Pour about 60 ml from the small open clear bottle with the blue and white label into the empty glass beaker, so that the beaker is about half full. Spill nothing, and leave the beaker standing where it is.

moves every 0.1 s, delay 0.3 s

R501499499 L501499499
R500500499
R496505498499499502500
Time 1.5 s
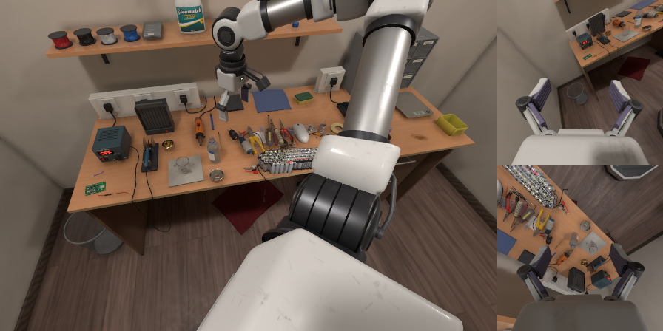C552 R491607383500600500445500417096e562527360 L335625234501525597592539489096e375547160

R489513498497497506500
R482521498496496509500
R475528498495496512500
R470534498495496516500
R468539500496496519500
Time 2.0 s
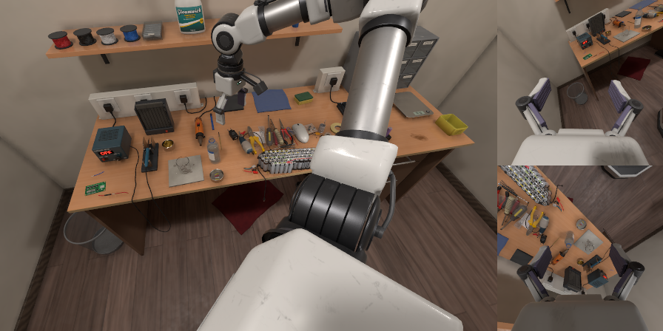C552 R487611383495600497447494415096e560528361 L335625234501525597592538489096e375546161

R468542505499498520500
R471545511502500521500
R477545516505502520500
R486546522509505518500
R495545527513507515500
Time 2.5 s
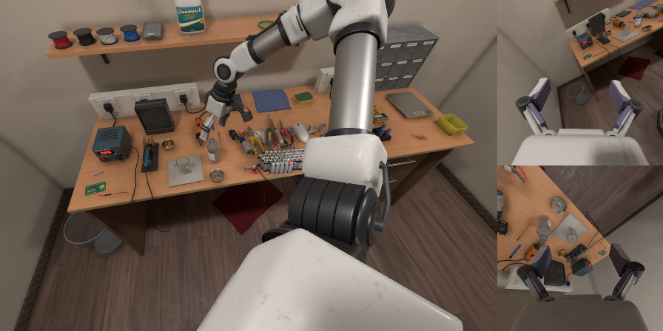C552 R472629383469595489457476413096e550534367 L335625234501525597592538489096e375546160

R504542529516508511500
R512539529517508508500
R517533527516508505500
R520527524515508501500
R518520518513506500500
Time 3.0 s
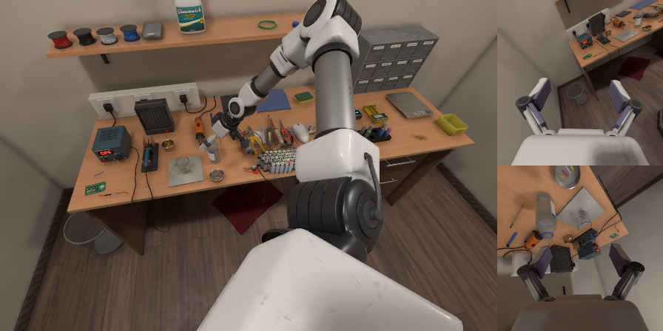C552 R466656397443581511456481412096e542548374 L336625234501525597592538489096e375546160

R515513512510504499500
R509506506
R504501502502501500500
hold
hold
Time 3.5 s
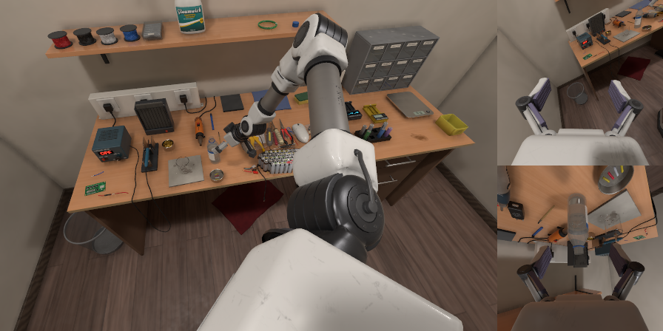C552 R474668407443575534448499415096e540558377 L335625234501525597592538489096e375546160

hold
hold
hold
R502497498
hold
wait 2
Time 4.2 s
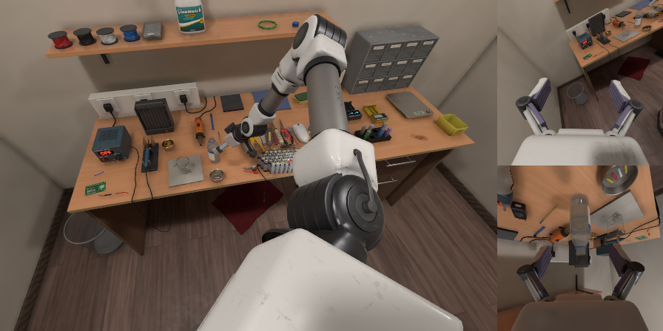C552 R474669408443574535447500415096e539558377 L335625234501525597592538489096e375546160

R496505502
R490513506
R483520509
R479525511500500499490
R478528512
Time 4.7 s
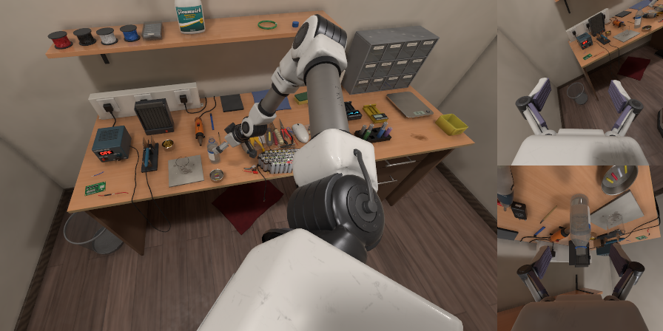C552 R473669408443574535447500415096e537558377 L335625234501525597592539489096e375547160

R480526512500501500475
R486518508
R492510504
R498504502501500500500
hold
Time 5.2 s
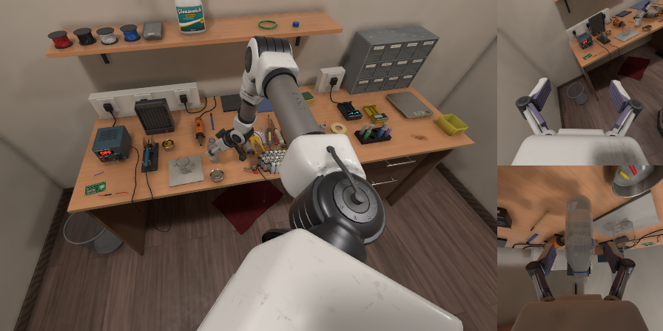C552 R463683415444575535447500415075e511568376 L336625234501525597592538489096e376546160

hold
R501499499500500500472
hold
hold
hold
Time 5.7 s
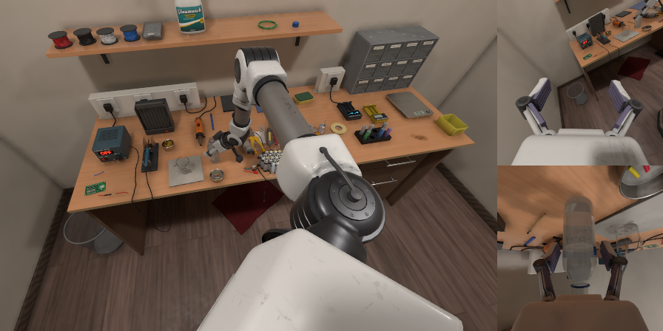C552 R461686416444575535447500415070e506571375 L336625234501525597592538489096e376546160

hold
hold
hold
hold
R498489499
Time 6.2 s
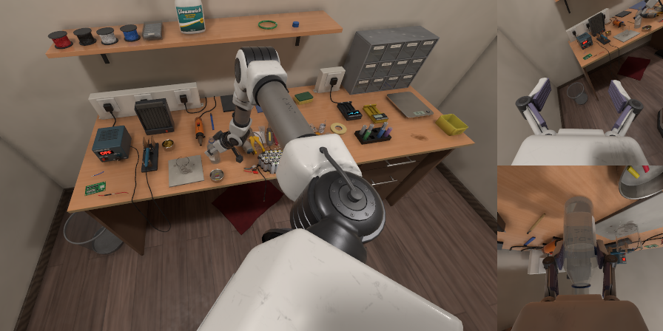C552 R461686416443575535447500415050e506571375 L336625234501525597592538489096e376546160

R495480499502498500500
R491478499505493501500
R489481498509488502500
R488485498511485502500
R486489499511485501500
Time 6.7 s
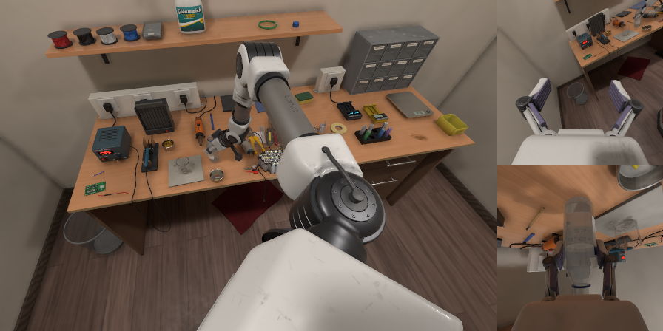C552 R460684416444575535447500415050e508568375 L336625234501525597592538489096e376546160

R486491499511485500500
R486493498512485500500
R486494498512486500500
R486495498512486499500
R486497498511486498500
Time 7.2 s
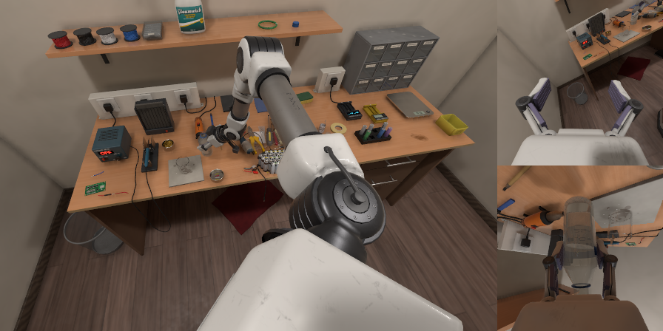C552 R452676416433567533471517406050e508566375 L336625234501525597592538489096e376546160

R486497499512486497500
R486498498512487497500
R487499498512487496500
R487500498512487495500
R488500499513487495500
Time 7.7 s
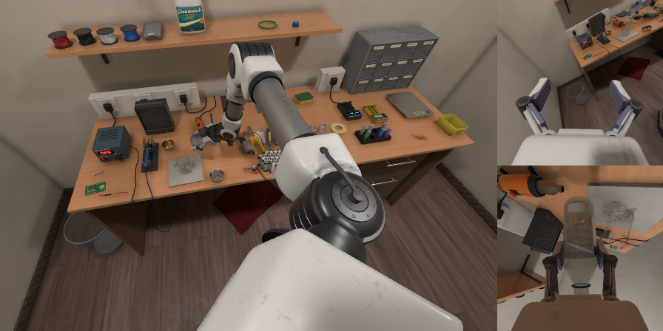C552 R444674415427562528498539408050e503568374 L336625234501525597592538489096e376546160

R488500499513488495500
R489500499512489495500
R490502499513489494500
R490502499513489493500
R491503499513489492500
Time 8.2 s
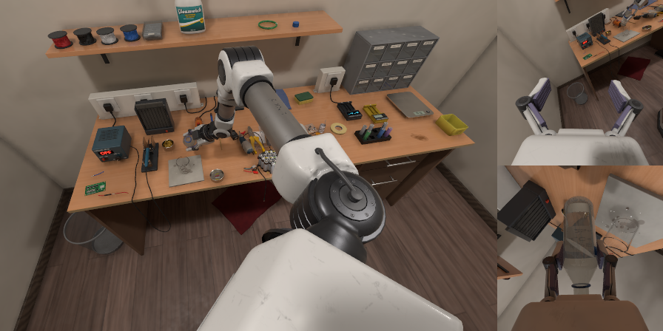C552 R437675415426563524521556420050e497570372 L336625234501525597592538489096e376546160

R491502499513489492500
R492503500513490492500
R493503500513491492500
R494504500514492492500
R496505500514492491500
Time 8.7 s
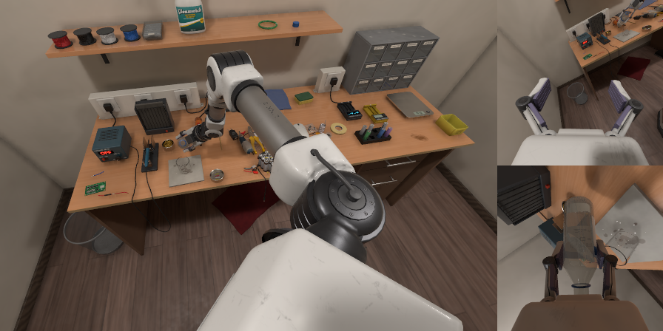C552 R431676415429566524545569443050e491571369 L336625234501525597592538489096e376546160

R496506500515493492500
R496505500515495494500
R498505500513497497500
R500504501511498499500
R501502500507499500500
